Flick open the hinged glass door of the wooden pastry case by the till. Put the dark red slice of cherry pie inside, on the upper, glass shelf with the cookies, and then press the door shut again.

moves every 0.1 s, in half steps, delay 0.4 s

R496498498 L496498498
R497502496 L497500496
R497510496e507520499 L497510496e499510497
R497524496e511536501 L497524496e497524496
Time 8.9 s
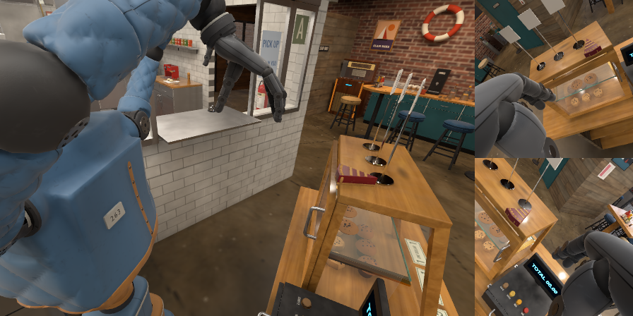C528 R507533360500600500599500489096t517487622i529606624m506607625r482607621e453515296 L491521449500600500401500510096t517513622i529394623m506393625r482393621e418518492

R496536498e511546501 L497534496e497534496
R496544498e512550499 L497542496e497540501
R496548498e513550497 L496546498e499544502
R497544496e510548498 L496544498e499544502
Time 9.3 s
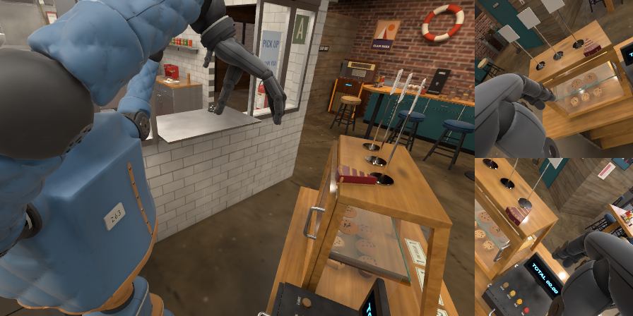C528 R507536360500600500599500489096t517487622i529606624m506607625r482607621e454519296 L491524449500600500401500510096t517513622i529394623m506393625r482393621e417520492

R497538496e507546499 L496540498e501540498
R497538496e507544499 L496538496e503540499
R496538498e507544499 L496536496e503540499
R496536498e506544501 L496534498e504538497
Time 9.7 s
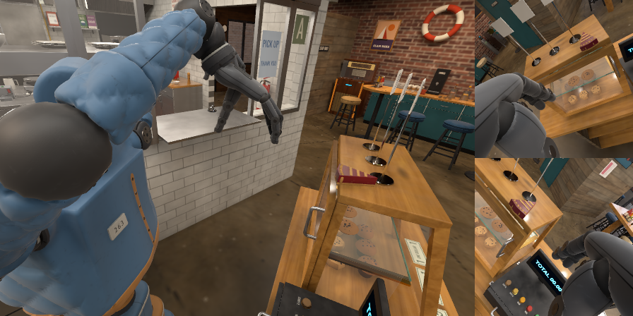C528 R508547360500600500599500489096t517487622i529606624m506607625r482607621e457530295 L492535449500600500401500510096t517513622i529394623m506393625r482393621e417530492

R496538498e509544500 L496538498e503540499
R497536496e507542499 L497536496e503538499
R497534496e507542499 L497534496e504538497
R496534496e506542501 L496534498e504538497
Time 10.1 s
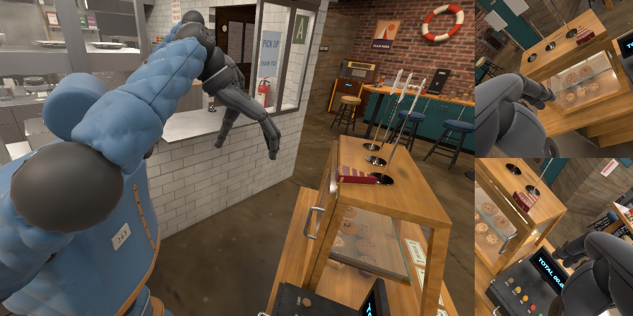C528 R508555360500600500599500489096t517487622i529606624m506607625r482607621e458537295 L491543449500600500401500510096t517513622i529394623m506393625r482393621e417537492

R496538498e509544500 L496536498e503540499
R496536498e509542500 L496536498e504540500
R495534497e508542502 L495534497e505538498
R495526497e505540503 L495526497e504536493
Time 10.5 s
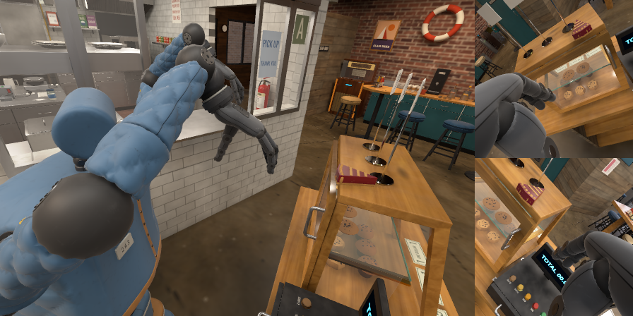C528 R508564360500600500599500489096t517487622i529606624m506607625r482607621e459549295 L492553449500600500401500510096t517513622i529394623m506393625r482393621e417548492

R495516497e504528504 L495514497e502524492
Re503512504
hold
hold
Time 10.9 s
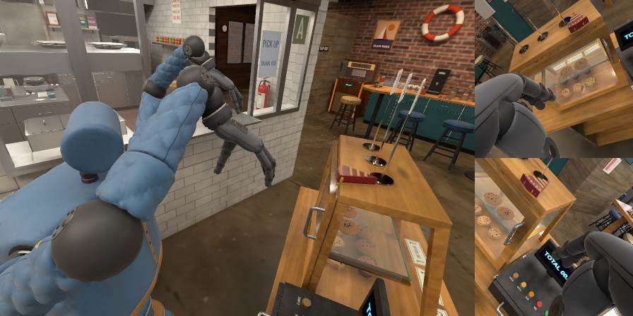C528 R508572360500600500599500489096t517487622i529606624m506607625r482607621e461558295 L491560449500600500401500510096t517513622i529394623m506393625r482393621e417557492

hold
hold
E500496
E498476
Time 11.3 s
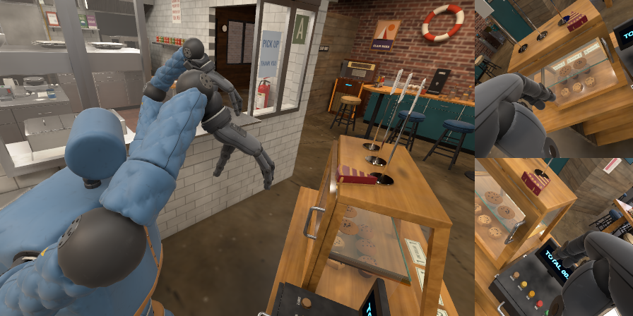C528 R507573360500600500599500489096t517487622i529606624m506607625r482607621e461560296 L491561449500600500401500510096t517513622i529394623m506393625r482393621e417558491

E495447
E493419
E492407
E493416
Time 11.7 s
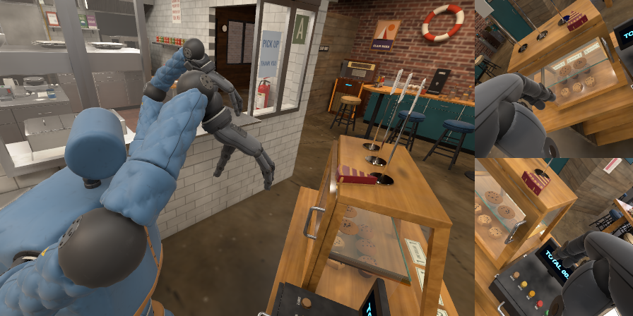C528 R507573360500600500599500489096t517487622i529606624m506607625r482607621e461560295 L491561449500600500401500510096t517513622i529394623m506393625r482393621e417558491

E495444
hold
hold
hold
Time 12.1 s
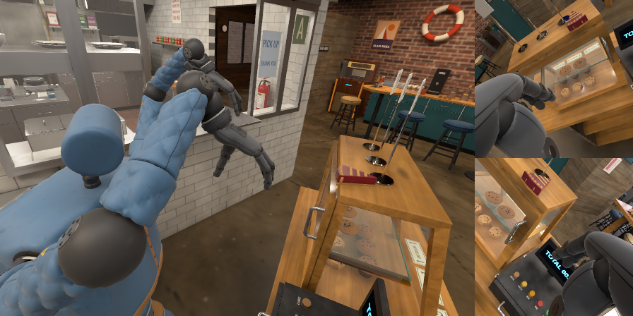C528 R507573360500600500599500489096t517487622i529606624m506607625r482607621e461560295 L491561449500600500401500510096t517513622i529394623m506393625r482393621e417558491

hold
hold
hold
hold
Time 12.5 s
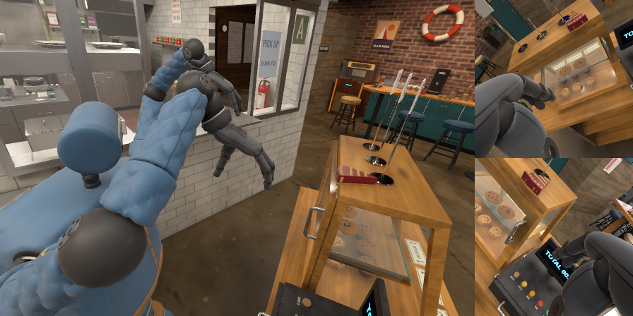C528 R507573360500600500599500489096t517487622i529606624m506607625r482607621e461560295 L491561449500600500401500510096t517513622i529394623m506393625r482393621e417558491

Lr500501500
Lr502518501
Lr504547491
Lr505562462
Lr503545447
Lr501519458
hold
Lr500500494
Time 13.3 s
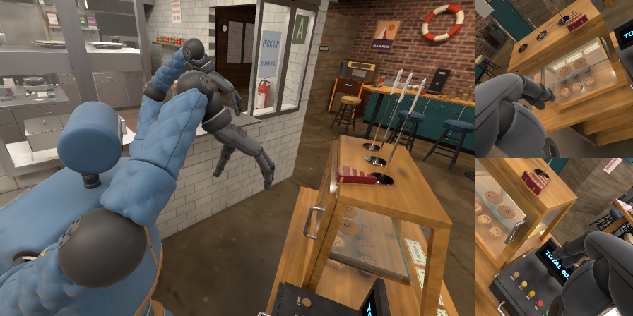C528 R507573360500600500599500489096t517487622i529606624m506607625r482607621e461560295 L491561449500600500401500510096t517513622i529394623m506393625r485428618e417558491

Lt500498501i500502501m500502500
R495496491 L501506498496500498500t500493502i499507501m500508500
R495496481e492494483 L504518500493500497500t500489502i499511501m500512500
R494498464e482490466 L514536502488500493500t500490501i499512500m500512500
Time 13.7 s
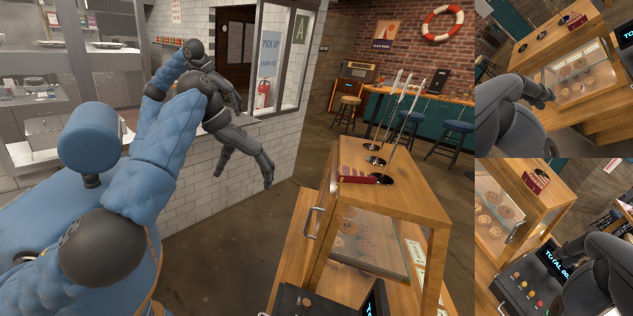C528 R507573360500600500599500489096t517487622i529606624m506607625r482607621e461560295 L491561449500600500401500510096t517513622i529394623m506393625r487460569e417558491

R490498448e473490451 L523556503481500489500t500488500i499511500m500512500
R489498430e468494438 L531574505474500489500t500490500i499512500m500512500
R488498414e471506428 L538584504471500487500t500490500i499512500m500512500
R486498402 L541586501470498484500t500488500i499512500m500512500
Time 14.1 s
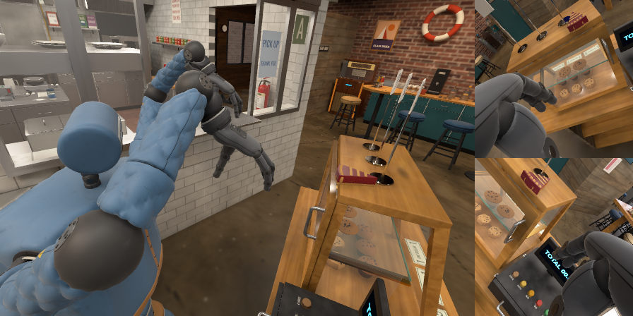C528 R507573358500600500599500489096t517487622i529606624m506607625r482607621e459558291 L493564449502600496401502510085t517504624i528404625m506403625r487460567e417562496

R488498398 L540586498470496484500t500490500i499512500m500512500
R486498398 L540584494469494486500t500490500i500505500m500510500
R486498398 L542582490469494486500t500491500i499505500m500505500
R486496402 L542578484469492486500t500499499
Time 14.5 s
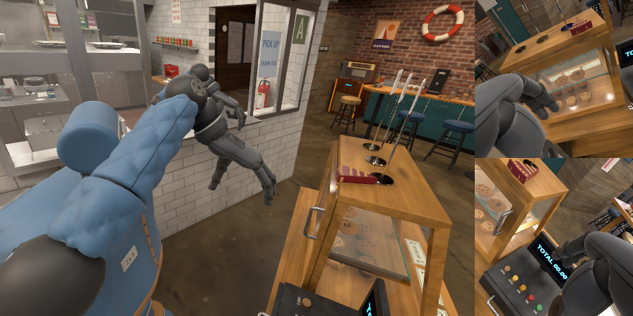C528 R505573342500600500599500489096t517487622i529606623m506607625r482607621e452560276 L501582450511596476401513508057t517492624i527419625m506417625r487460567e422583508

R488498407 L542576479471490487500t501486497i499511498m500508498r500500498e548650484
R489498421 L544572476470486489500t500497500i500501500m500501500r500500501
R489498436 L543568473472484490500t500490499i500505499m500505499r500500499
R491498457 L543564467474482491500t499504501i500496501m500497501r500500501
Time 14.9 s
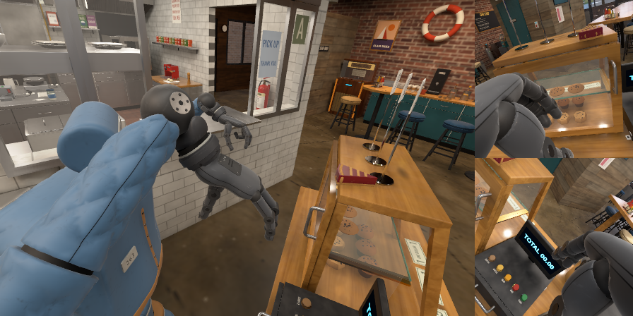C528 R503573319500600500599500489096t517487622i529606623m506607625r482607621e446566260 L511600448523586454403525500035t517480624i526427625m506428625r487460567e434618513

R494498473e488504488 L543558462473480492500
L542552455474478495500e527562464
R497498497 L541544451477476497500e543566451
L541536446478472499500
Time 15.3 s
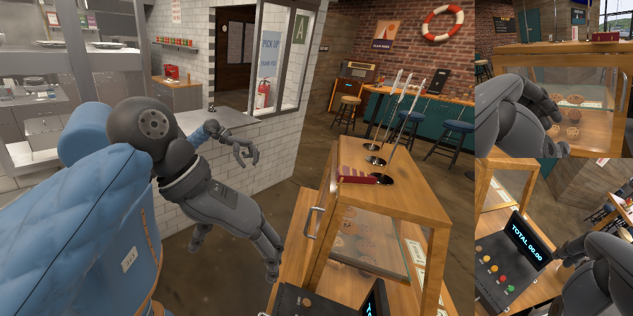C528 R501573303500600500599500489096t517487622i529606623m506607625r482607621e441571252 L522616442535572440407531483023t517472623i525433624m506432624r487460566e437641507

L539528441478472501500
L538520434479472502500
L536514433483470503500
L533506429486468507500
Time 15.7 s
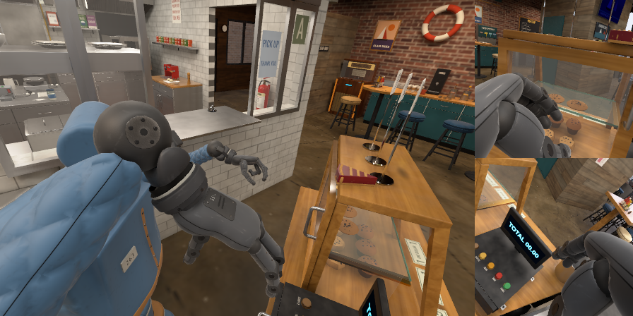C528 R501573301500600500599500489096t517487622i529606623m506607625r482607621e440571252 L533627431548558434412528461031t516477623i526430625m506430625r487460567e446655497

L532500427485468509500
L530494426487470510500
L529490425489470510500e570488387
L530486428491472511500e561476396
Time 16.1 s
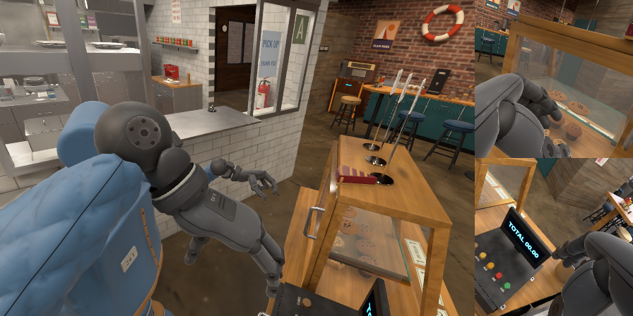C528 R501573301500600500599500489096t517487622i529606623m506607625r482607621e440571252 L542631417561550438423519439031t516477623i526430625m506430625r487460567e462667475

L531488435493478510500
L533490445495484507500
L535494454496488505500
L540500463
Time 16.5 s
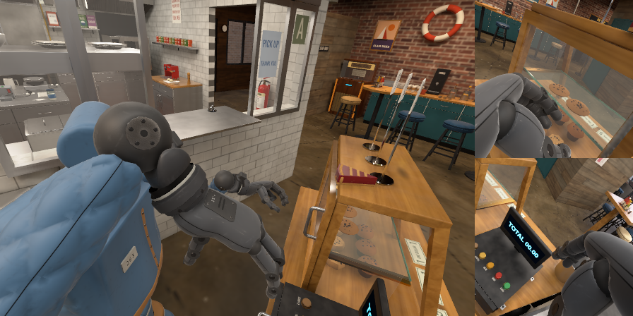C528 R501573301500600500599500489096t517487622i529606623m506607625r482607621e440571252 L549630400570550449438506422031t516477623i526430625m506430625r487460567e478665450

L543502471
L544502476
L541502477t500497500i500503500m500502500e513482481
L530502482t500495500i499506500m500505500e512484488
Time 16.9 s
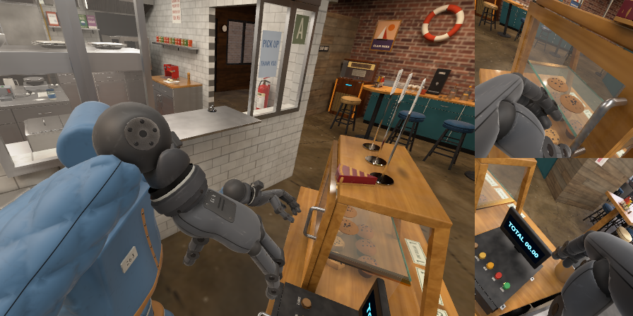C528 R501573301500600500599500489096t517487622i529606623m506607625r482607621e440571252 L558629388573552455447500415031t516477623i526430625m506430625r487460567e483660436

L516500489t500495500m500505500
L506498496t500495500i499506500m500505500
Lt500496500i499506500m500505500
Lt500496500i499506500m500505500
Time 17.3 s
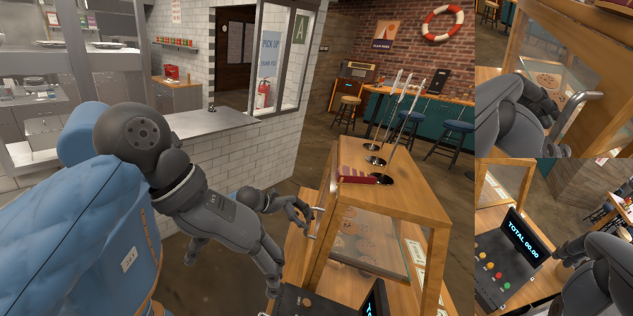C528 R501573301500600500599500489096t517487622i529606623m506607625r482607621e440571252 L568630382573552455447500415028t517476623i525431625m506431625r487460567e486656431

Lt500496500i499506500m500505500
Lt500496500i499506500m500505500
Lt500496500i499507500m500505500
R497496503 L496496505t500496500m500506500
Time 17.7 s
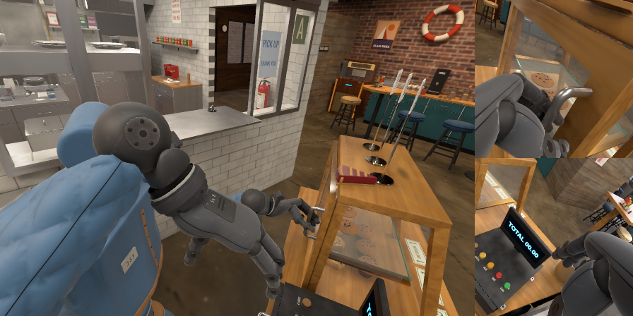C528 R501573301500600500599500489096t517487622i529606623m506607625r482607621e440571252 L569631381573552455447500415017t517471623i525438625m506436625r487460567e486656431

R496494505 L496494505t500496500m500506500
Lt500496500i500502499
Lt500495500
Lt500495500
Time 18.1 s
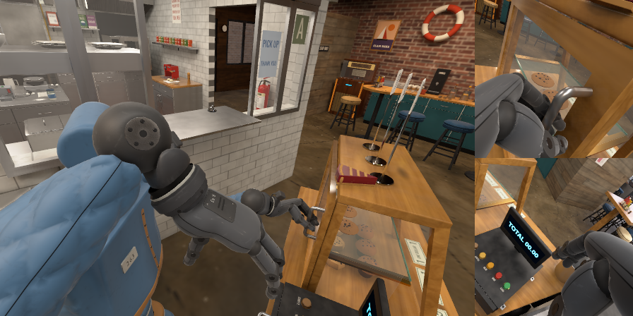C528 R501573301500600500599500489096t517487622i529606623m506607625r482607621e440571252 L569631381573552455447500415004t517465623i524446626m506443625r487460567e486656431

L497496503t501494498i500505498m500504498
Lt503480491i499512495m500510494r500500497e505492509
R497498503 Lt502482492i499513496m500511495e513474530
L497496501t503477489i499516494m500512493r500500497e522458545
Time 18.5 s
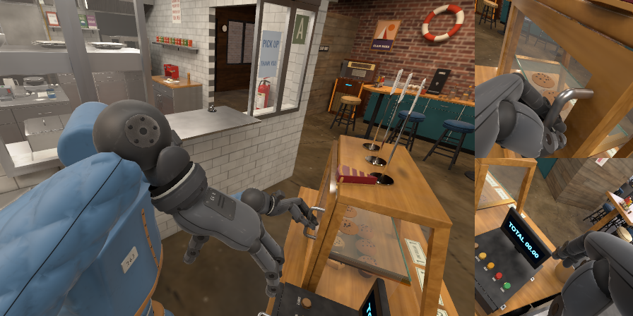C528 R501573301500600500599500489096t517487622i529606623m506607625r482607621e440570252 L569630381573552455447500415000t517461624i524448625m506448625r487460567e486656431

Lm500511494r500500497e522450549
Lt504475488i498518492m500512493r500500497e521446546
Lt505471485i498520491m500514492r500500497e519444541
Lt506468481i498522489m500515490r500500497e516440538
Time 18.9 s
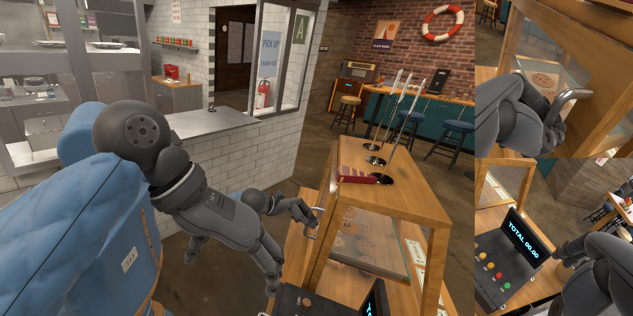C528 R501573301500600500599500489096t517487622i529606623m506607625r482607621e440570252 L569630381573552455447500415000t516457622i524448625m506451624r487460564e489651437

Lt507464479i498524488m500517489e514436532
Lt507465479r500499497e511440525
Lm500516489e509440519
Le507434518
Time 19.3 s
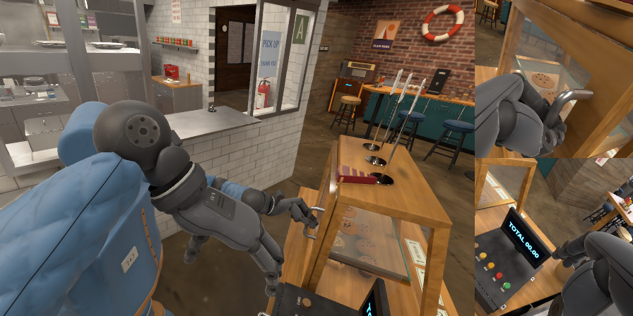C528 R501573301500600500599500489096t517487622i529606623m506607625r482607621e440570252 L569630382573551455448500415000t516457622i524449625m506453623r487460561e493639446

Lr500499499e505430518
Le503434508
Lr500499499e500436504
Le498434504
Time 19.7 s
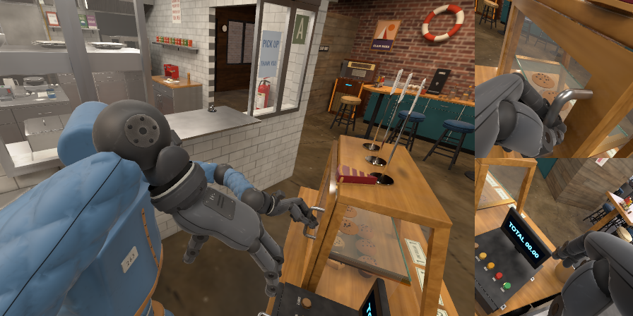C528 R501573301500600500599500489096t517487622i529606623m506607625r482607621e440570252 L569630381573551455447500415000t516456622i524449625m506454623r487459557e495625452

L495496502r500499500e498448499
Le498474499
hold
hold
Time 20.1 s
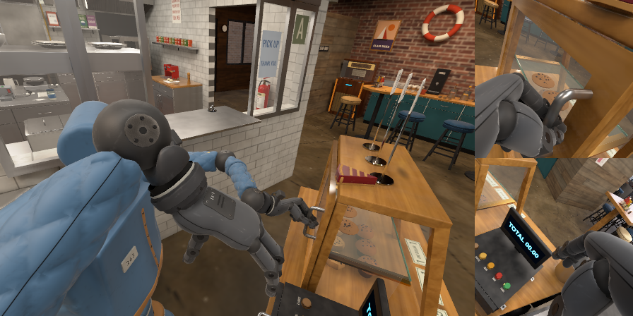C528 R501573301500600500599500489096t517487622i529606623m506607625r482607621e440570252 L569630381573551455447500415000t516456622i524449625m506454623r486458556e495610454

L489496504500502500500
L483498510502506501500e496516518
L469496517502514501500e490522537
L453496527501520503500e481520562
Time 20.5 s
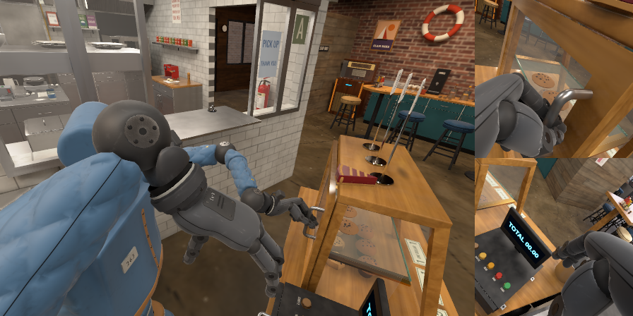C528 R501573301500600500599500489096t517487622i529606623m506607625r482607621e440570252 L569630381573552455447500415000t516456622i524449625m506454623r486457557e495606454

L441496540503528503500e469510580
L434496545505532502500e457502593
L432496551504534502500e445498596
L432496555503536503500
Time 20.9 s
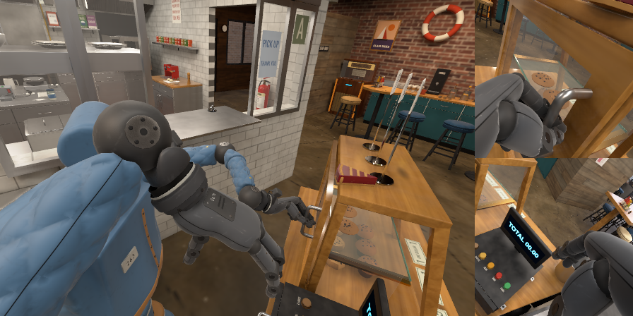C528 R501573301500600500599500489096t517487622i529606623m506607625r482607621e440570252 L565630384569553450442500419000t516456622i524449625m506453623r486457557e492609462

L432494560505536504500
L432494566505536502500i498524488
L433494573505534502500
L433494578505528502500
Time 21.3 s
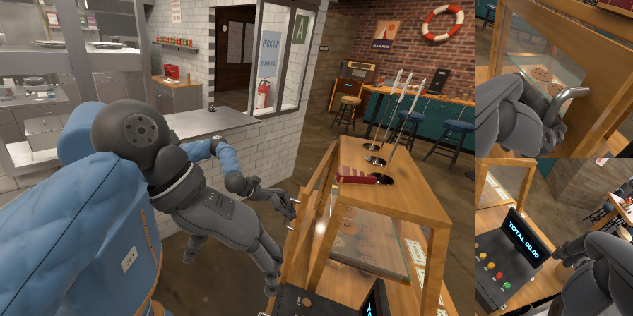C528 R501573301500600500599500489096t517487622i529606623m506607625r482607621e440570252 L550631393554555437424500435000t516456622i524449625m506454623r486457557e480609483

L435494583507522503500
L437492588508518501500
L442492592506514501500
L445492596506512501500m500516489
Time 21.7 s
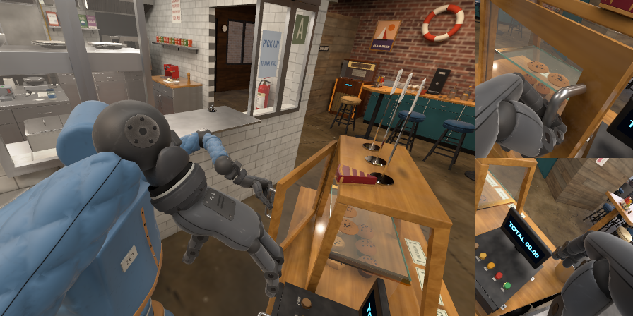C528 R501573301500600500599500489096t517487622i529606623m506607625r482607621e440570252 L536631405537559428411500454000t516457622i524450625m506454623r486457557e465610499

L450492598506512501500e382518524
L456492601506510501500e391520513
L461492603504508500500e403522503
L467492605e412520496
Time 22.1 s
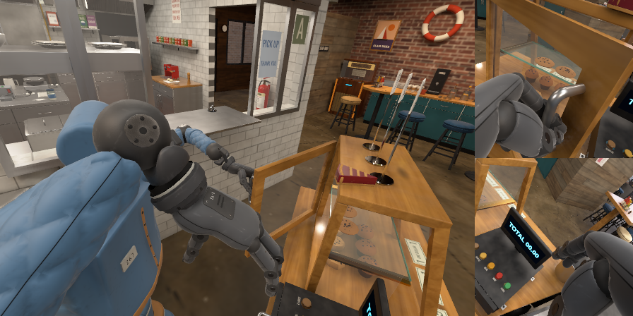C528 R501573302500600500599500489096t517487622i529606623m506607625r482607621e440570252 L520631425525563426405499468000t516457622i524450625m506454623r486457557e432613513

L470494607503504499500e429518493
L476494610e440518491
L482494610e460520491
L486494610
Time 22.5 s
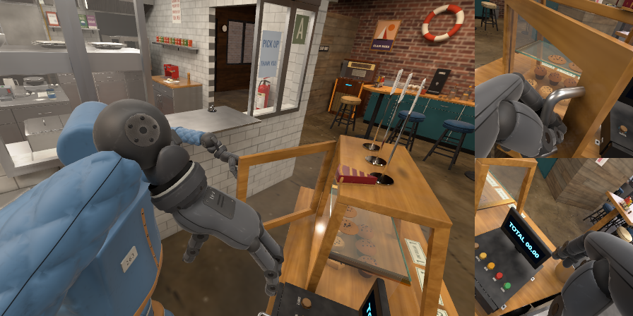C528 R501573302500600500599500489096t517487622i529606623m506607625r482607621e440570252 L512631444520565426404499474000t516457622i524450625m506454623r486457557e414616515

L490494612501502498500
L496494612
L502494610
L505496607
